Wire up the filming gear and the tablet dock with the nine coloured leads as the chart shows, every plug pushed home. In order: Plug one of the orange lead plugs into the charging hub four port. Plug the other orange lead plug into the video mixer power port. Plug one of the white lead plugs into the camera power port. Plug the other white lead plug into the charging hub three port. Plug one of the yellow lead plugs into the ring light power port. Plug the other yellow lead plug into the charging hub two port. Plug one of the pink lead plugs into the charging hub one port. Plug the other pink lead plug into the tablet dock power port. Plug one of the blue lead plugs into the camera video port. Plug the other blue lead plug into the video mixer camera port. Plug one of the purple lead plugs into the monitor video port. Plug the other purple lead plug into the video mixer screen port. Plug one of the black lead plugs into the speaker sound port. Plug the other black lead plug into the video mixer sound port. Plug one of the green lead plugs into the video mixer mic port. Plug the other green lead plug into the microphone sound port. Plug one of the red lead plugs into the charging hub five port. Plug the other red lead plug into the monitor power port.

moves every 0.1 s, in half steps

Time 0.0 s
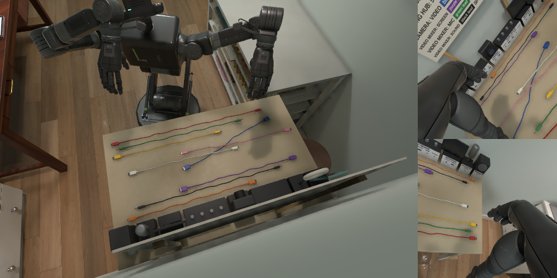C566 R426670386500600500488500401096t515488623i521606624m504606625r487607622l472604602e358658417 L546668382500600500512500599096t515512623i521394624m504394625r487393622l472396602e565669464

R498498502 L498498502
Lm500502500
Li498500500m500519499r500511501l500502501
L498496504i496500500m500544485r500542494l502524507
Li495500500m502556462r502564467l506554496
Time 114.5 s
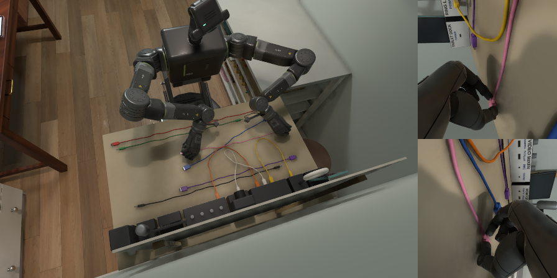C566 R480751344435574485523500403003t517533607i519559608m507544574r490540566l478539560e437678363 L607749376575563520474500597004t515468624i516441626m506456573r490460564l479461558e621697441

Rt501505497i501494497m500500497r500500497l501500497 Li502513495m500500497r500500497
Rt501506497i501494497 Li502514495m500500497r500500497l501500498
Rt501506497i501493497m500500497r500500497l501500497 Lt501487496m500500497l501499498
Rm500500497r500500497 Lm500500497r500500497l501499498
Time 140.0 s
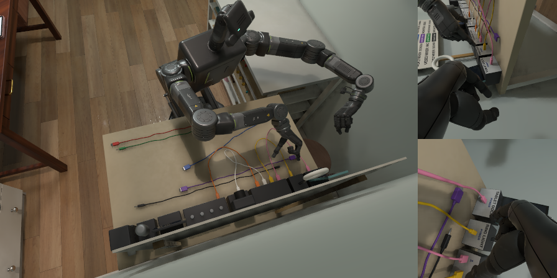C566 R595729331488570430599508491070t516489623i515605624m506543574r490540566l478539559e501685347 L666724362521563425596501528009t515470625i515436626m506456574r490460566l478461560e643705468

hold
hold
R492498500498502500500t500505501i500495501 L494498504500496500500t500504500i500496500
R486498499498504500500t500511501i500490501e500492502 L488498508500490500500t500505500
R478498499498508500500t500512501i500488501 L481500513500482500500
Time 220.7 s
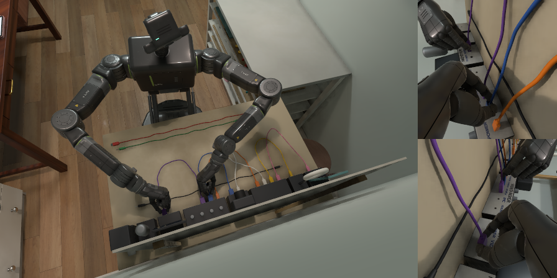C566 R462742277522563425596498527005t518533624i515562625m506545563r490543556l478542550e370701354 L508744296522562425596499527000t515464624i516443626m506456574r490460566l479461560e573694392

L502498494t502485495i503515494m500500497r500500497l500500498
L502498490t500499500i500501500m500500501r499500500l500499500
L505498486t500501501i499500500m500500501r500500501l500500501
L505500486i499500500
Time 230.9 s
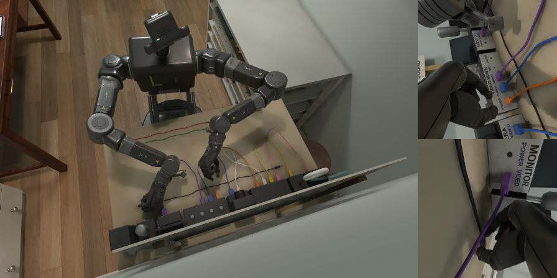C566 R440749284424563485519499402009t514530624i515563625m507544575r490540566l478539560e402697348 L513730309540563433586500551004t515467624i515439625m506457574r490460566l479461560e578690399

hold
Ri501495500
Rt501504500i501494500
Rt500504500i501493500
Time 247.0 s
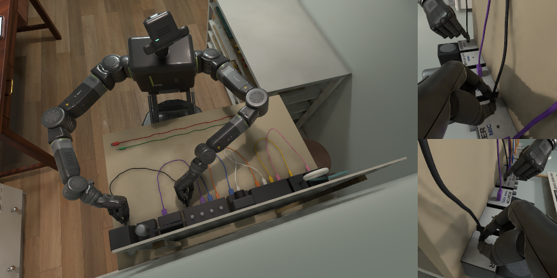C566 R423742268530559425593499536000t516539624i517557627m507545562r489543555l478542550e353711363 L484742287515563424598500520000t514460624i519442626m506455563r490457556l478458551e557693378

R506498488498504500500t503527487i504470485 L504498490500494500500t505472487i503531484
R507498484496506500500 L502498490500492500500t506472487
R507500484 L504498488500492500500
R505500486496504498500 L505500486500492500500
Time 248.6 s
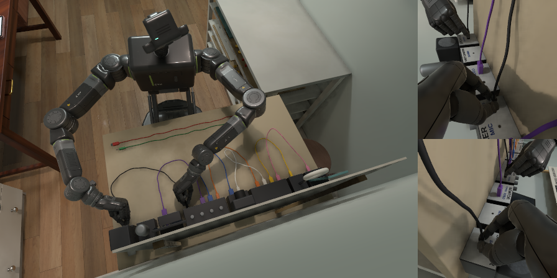C566 R424742266528558423594498533000t518539623i517557626m507545562r489543556l478542551e356712362 L484742285519565426597500525000t519461624i517443626m506455563r490457556l478458551e555693376

hold
hold
L513502486498500500500
L515502487496504498500
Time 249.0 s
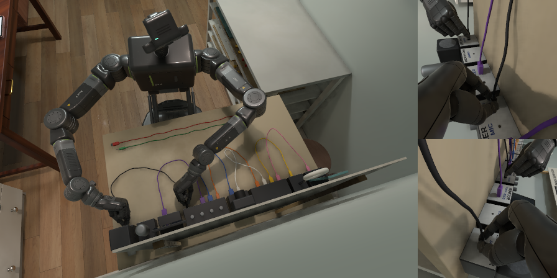C566 R424742266528558423594498534000t518539623i517557626m507545562r489543556l478542551e356712362 L484742285518564425597501523000t519461624i517443626m506455563r490457556l478458551e555693377

L517502487496508498500
L517504487496510498500
L515504487496506500500
L513502486496500500500
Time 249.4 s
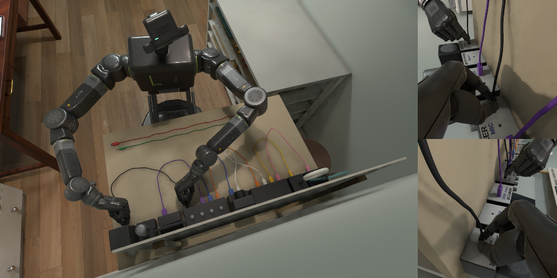C566 R424742266528558423594498534000t518539623i517557626m507545562r489543556l478542551e356712362 L485742285513562423599500517000t519461624i517443626m506455563r490457556l478458551e556692377

L513504486496498498500t497472487
L513504486496500498500
L515504487498504500500
L512502488500506500500
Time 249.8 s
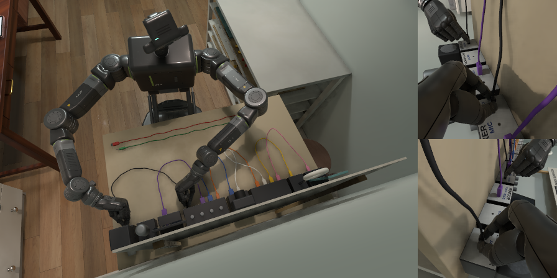C566 R424742266528558424594498534000t518539623i517557626m507545562r489543556l478542551e356712362 L485743285512561421599500515000t517461624i517442626m506455563r490457556l478458551e557692378

L512498488502504500500
L511498486506498500500
L509498486504494500500
L509500486500490500500i505532484
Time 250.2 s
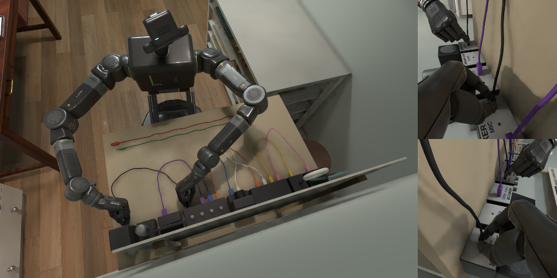C566 R424742266528558423594498534000t518539623i517557626m507545562r489543556l478542551e356712362 L485742284511563423599500514000t517460624i517442626m506455563r490457556l478458551e555688377

L509500486496490500500
L511502486496496498500
L513502486496502498500
hold
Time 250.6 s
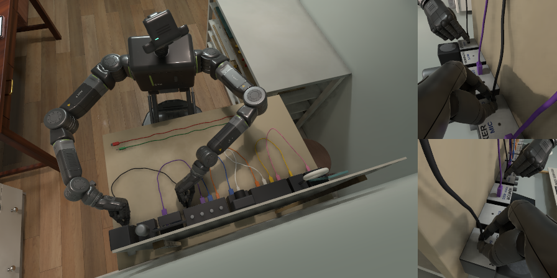C566 R424742266528558423594498534000t518539623i517557626m507545562r489543556l478542551e356712362 L485742284513562423599500516000t517460624i517442626m506455563r490457556l478458551e556690377

hold
R504500488t501520492i504476489 L510500488t498479491i504525489
R504500490498500500500t500507498i501492497 L508500490t499493497i501509497
R502498492t500499500i500501500 L506500492t500501500i500499500
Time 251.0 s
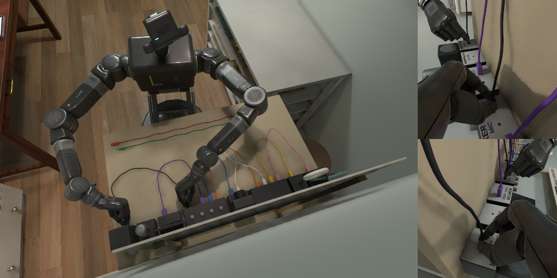C566 R424742266528558423594498534000t518539623i516557626m507545562r489543556l478542551e355712362 L485742284512562422599500516000t517460624i516442626m506455563r490457556l478458551e556690377

R502498496t500499500 L504498494t500501500i501499500
R502496502500500500500t500498500i500501500 L502498500t499502500i500499500
R500494512t500498500i500502500 L498498510500500502500t500502500i500499500
R497492518t500498500 L497494516t500504500i500497500
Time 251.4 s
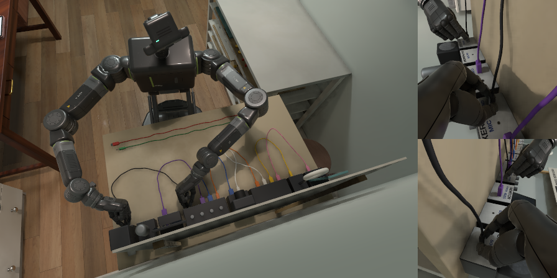C566 R424742266529558424594498534002t518535624i516559626m507545562r489543556l478542551e355712362 L485743283513562422599500517001t517463624i516439627m506455563r490457556l478458550e557691377

R497492518 L497494516t500503500i500497499
R497490516 L497490516i500498499m500500501r500500501l500500501
R497486514t499500500i499501499m500499504r500499504l501498502 L497488516t499501500i499501499m500500502r500502504l501501504
R497480514500502500500t498499500l500499503 L501478516t498501500m500501507r500501504l501503504
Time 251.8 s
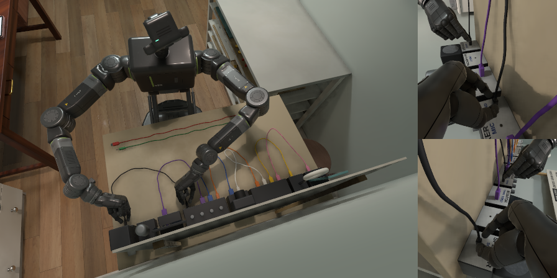C566 R423741269529557423594498534004t518534624i516561626m507545563r490543556l478542551e352711364 L485741287513562422599501516005t517466624i516437626m506455564r490458557l478459552e558691379

R497474516500504500500i499500499m500499508r500498507l501498506 L503474518500496500500i499502500m500501505r500502507l501501504
R499472524502512500500m500500505l500499504 L513472523500490500500m500502505
R499472532502520500500t499499501m499500504r500500503e471464523 L523474531500484500500m500501504r500500504l500500502
R498476542500528500500m499500502r500500502l500500502e465450531 L536476539500476500500i500501500r500500502l500500502
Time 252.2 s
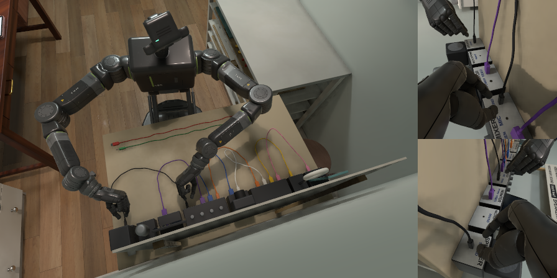C566 R422736273522558422597498526004t516533624i515561625m507544570r490541563l478540557e347706368 L487736291518562423597501523003t515467624i515438626m506458570r490460564l478460556e562690382

R496480546500534500500m500500502r500500502 L542480546500470500500r500500502
R498486544502532500500m500500502e481432525 L540484542500472500500m500499502l500500502
R500488540502526500500m500500502r500500502l501500501e491434520 L535488535500476500500
R498490538502524500500m500500502e491458518 L533490533500478500500r500500501
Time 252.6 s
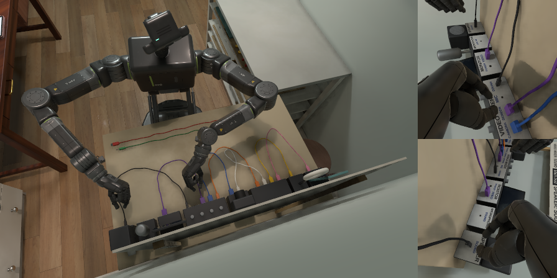C566 R421733282504558419600498504005t515533625i515561625m506544573r490541565l478540558e342692374 L496733300532562428591501541004t515467624i515439626m507457573r490460566l478460558e567691387

R498492538502528498500r500499501e489492514 L533490535500476500500m500499501l501500501
R498494540502530498500m500500501l500499501e488518510 L535494537500474500500
R498490540502534498500 L540492540500472500500
R496494544502536500500 L544496546502470500500l500501501
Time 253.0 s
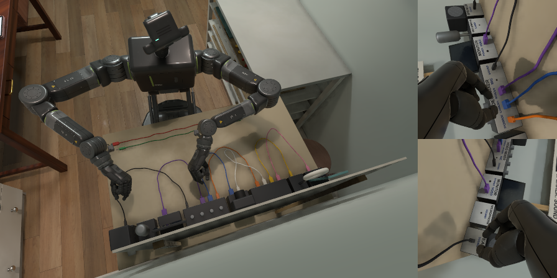C566 R419732290488560421598498483005t515533625i515561625m506544574r490540566l478539560e339693377 L504732308545562436582501558004t515467624i515439626m507456574r490460566l479460559e571692390

R496494548500538500500 L546494548500468500500
R496496550500540500500 L548498550500466500500e508492512
R496496548500540500500 L548498548500466500500
R498496548502538500500 L548498546500466500500
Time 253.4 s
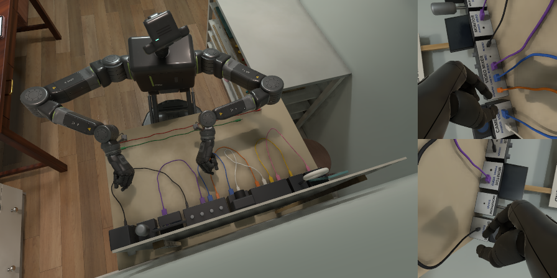C566 R418731300466560427590497456005t515533625i515561625m506544574r490540566l478539560e340695375 L514731318558562448566502575004t515467624i515439626m507456574r490460566l478461560e574690394

R498498548502538500500 L548500546502468498500
R496498548502538500500 L548498548502468498500
R496498550502538500500e537484467 L548498548502466500500
R496498548502538500500 L548498548500466500500
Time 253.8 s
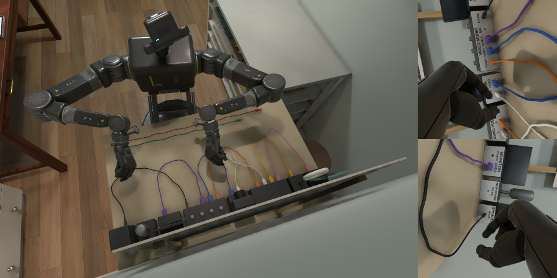C566 R416731311449561440575497434005t515533625i515561625m506544574r490540566l478539560e345693370 L525731328569563463546501589004t515467624i515439626m507456574r490460566l478461560e576691396

R496500548502540502500 L548500548500466500500e506496510
R496500546504540502500 L548500546500466500500e508492512
R496502548504538500500 L548502546502466500500
R494506548504538500500 L548506546502466500500
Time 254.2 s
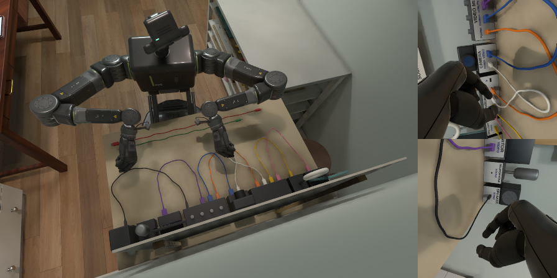C566 R414731321435562457553497415005t515533625i515561625m506544574r490540566l478539560e355691363 L536732339575563481523501597004t515467624i515439626m507456574r490460566l478461560e578690400

R494510548504538502500e555480470 L548508546502468498500
R496510546504538502500e559454476 L548508546500468498500
R494508544502538500500e561432486 L548508546500468500500
R494506540502534500500e556426494 L542506542500472500500e511502518
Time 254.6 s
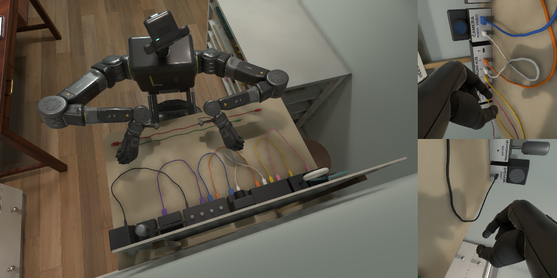C566 R413733331426563477529499404005t515533625i515561625m506544574r490540566l478539560e366683358 L547734349578563500500501600004t515467624i515439626m507456574r490460566l478461560e581692403

R493506532502526500500e546442500 L531506531502478500500e508496512
R495502522502518500500e532462501 L519502519500484500500e504486508
R496502512502512500500e518484499 L510502510e500490504
hold
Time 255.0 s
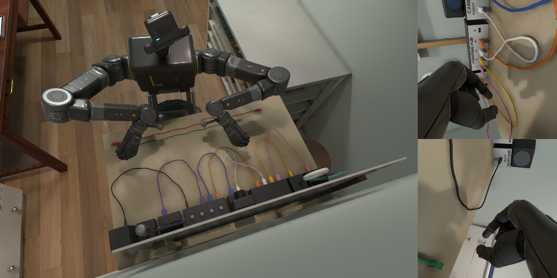C566 R412734336423563488514499401005t515533625i515561625m506544574r490540566l478539560e373674359 L552735354577563509488501599004t515467624i515439626m507456574r490460566l478461560e582690406

L500498504
hold
L498496502
L498496500500498500500
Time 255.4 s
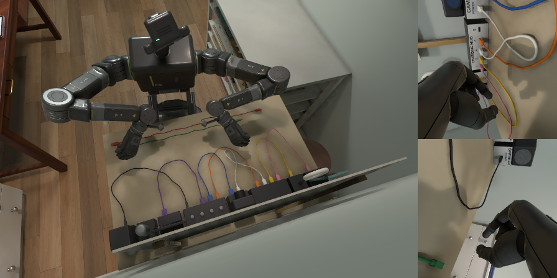C566 R412735336423563489514500401005t515533625i515561625m506544574r490540566l478539560e373674359 L552735354577563509488501599004t515467624i515439626m507456574r490460566l478461560e582690406

hold
R496502502 L498498502
hold
hold
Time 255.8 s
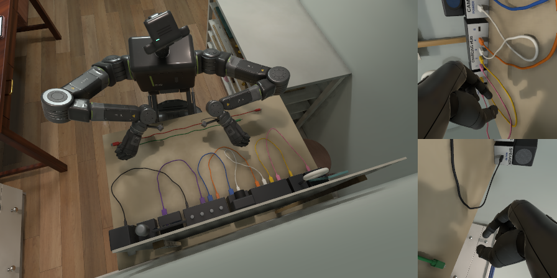C566 R412735336423563489514500401005t515533625i515561625m506544574r490540566l478539560e373674358 L552735354577563510487501599004t515467624i515439626m507456574r490460566l478461560e582690406

hold
B497498503
B487491513
B474481526
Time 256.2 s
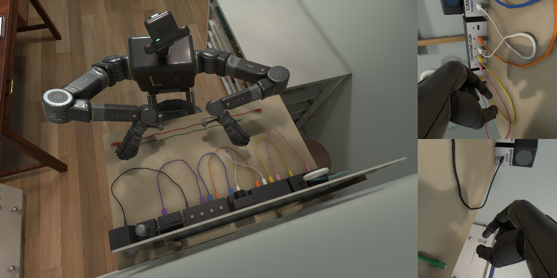C566 R412735337423562488515500401005t515533625i515561625m506544574r490540566l478539560e373674359 L552736357577563511486500599004t515467624i515439626m507456574r490460566l478461560e581690410

R494494508 B463473536
B459470539
B462472536
B471479528
